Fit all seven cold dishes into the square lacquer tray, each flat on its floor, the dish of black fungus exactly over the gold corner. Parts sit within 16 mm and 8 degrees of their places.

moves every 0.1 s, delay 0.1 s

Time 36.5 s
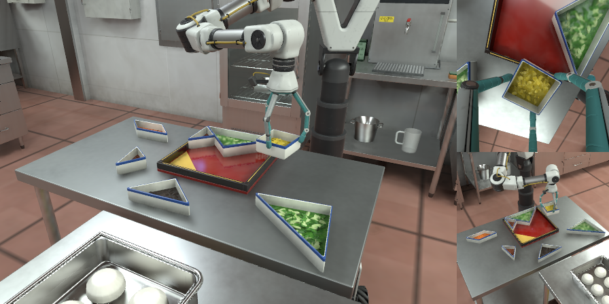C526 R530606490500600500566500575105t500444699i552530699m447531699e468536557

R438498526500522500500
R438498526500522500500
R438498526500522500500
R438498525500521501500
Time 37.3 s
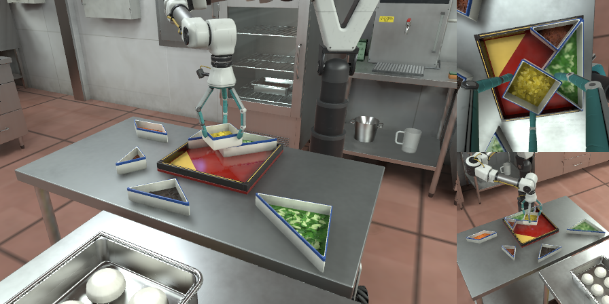C526 R488607506500600500593500536105t500445699i551530699m447531699e456508586

R467508514
R482507508
R492504504
hold
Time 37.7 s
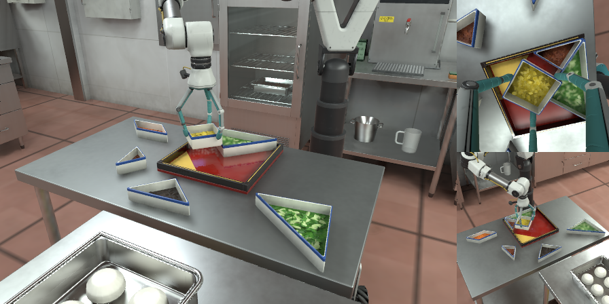C526 R477609510500600500595500530105t500445699i551530699m447531699e456503590

hold
Ri470487497
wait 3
R503498500
hold
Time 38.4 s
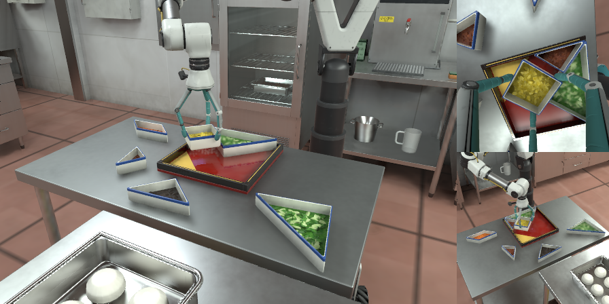C526 R477610510500600500595500530105t500445699i551531699m447531699e456503590

hold
hold
Rm531486497
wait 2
R501501500
R500504500500499500500
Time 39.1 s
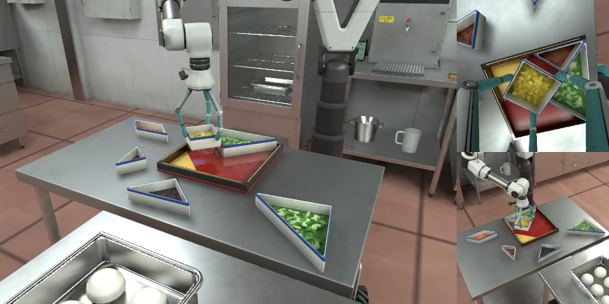C526 R477610510500600500595500530105t500445699i551531699m447532699e456503589

R500510500m531487498
R500516500
R501520501
R501521501
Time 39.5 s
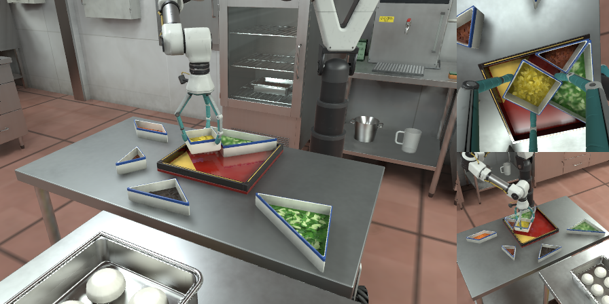C526 R476615510500600501595500531105t500445699i551531699m447532699e456506588

R501519501
R502517501i470488497
R501513501
R501509501t500513499i478491499m523490499
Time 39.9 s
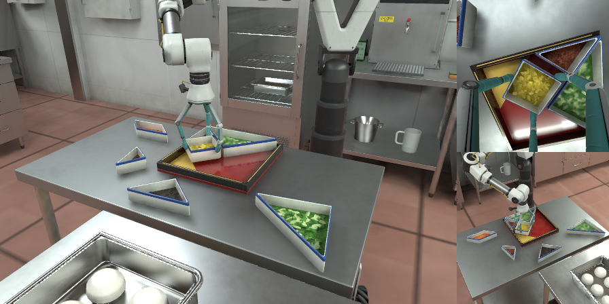C526 R476621510500600501595500531105t500446699i551532699m447532700e456509587

Rt500504500i493496500m508497500
Rt500499500i501500500m499500500
Rt500498500i501500500m499500500
Rt500498500i501500500m499500500
Rt500498500i501501500m499501500
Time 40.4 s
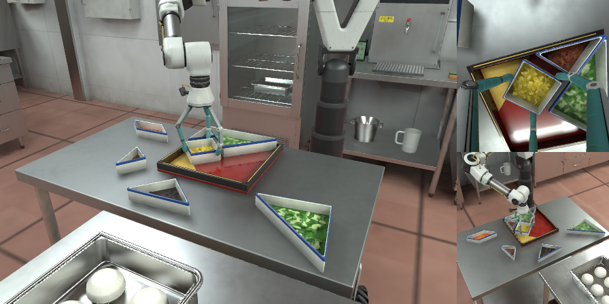C526 R476622510500600501595500531111t500443699i554533699m444533699e456510587

Rt500493500i504502500m496503500
Rt500491500i505502500m495503500
Ri504501500m496501500
Ri500499500m500499500
R501498500501500500500m502498500
R501496498507500499500m503498500
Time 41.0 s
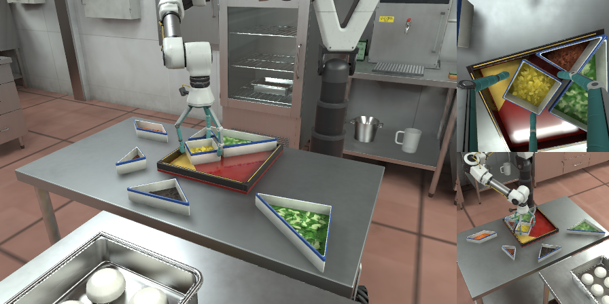C526 R476622510500600501595500531122t500434699i558534699m440535699e456510587

R501494497513502497500
R501493498515507496500
R502494501514514496500
R502495505511518497500
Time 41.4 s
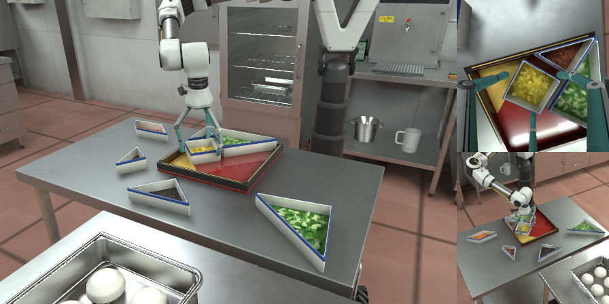C526 R477621510504599513596493527120t500434699i557534699m443534699e458518581

R503496508509520497500
R504497511505514498500
R505498514503508499500
R505498516
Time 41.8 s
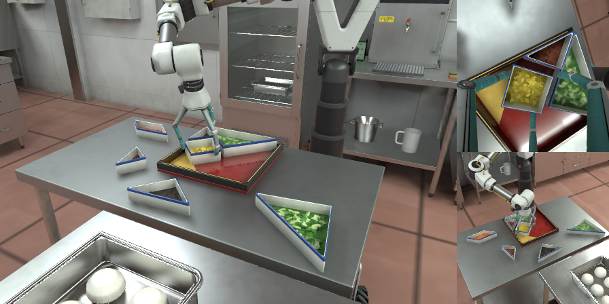C526 R478620512510597521599488507120t500434699i557534699m442534699e458519581

R505499516
R504499512
R503499508
hold
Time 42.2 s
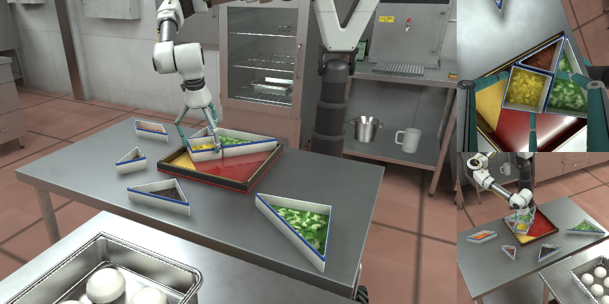C526 R479620517510597522599488505120t500434699i557534699m442533699e457516583

Rm501499500
hold
hold
hold
hold
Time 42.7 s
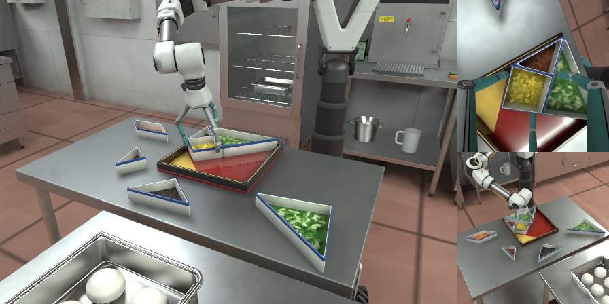C526 R479620518511597522599488505120t500434699i557534699m443533699e457516583

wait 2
R500497500
R500493499
R500483498
R500475496499500500500t500504500i498498500m503498500
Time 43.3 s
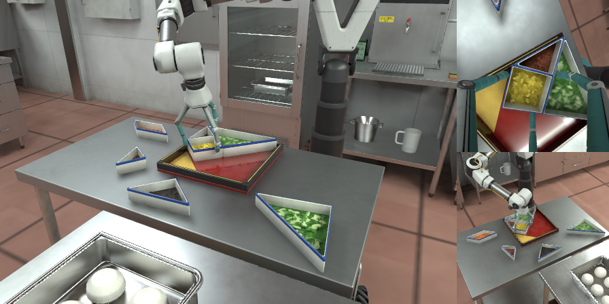C526 R479619517511597522599488505119t500434699i557534699m443533699e457515584

R497474485495497502500t500506500i496497500m505497500
R493480472491494505500t500506500i496497500
R491488464488490507500t500505500i495497500m505497500
R490493463486487509500
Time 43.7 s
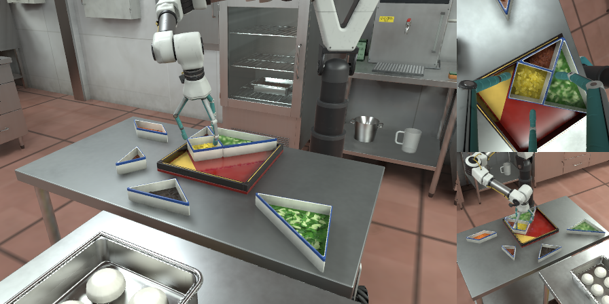C526 R477612511507598516599491510108t500440699i553531699m448530699e457514583

R491496465485485510500t500510500i488493500m512493500
R491497467485485510500t500503500i497498500m503498500
R492498468485485510500t500498500i501501500m498501500
R492499467485485511500i505503500
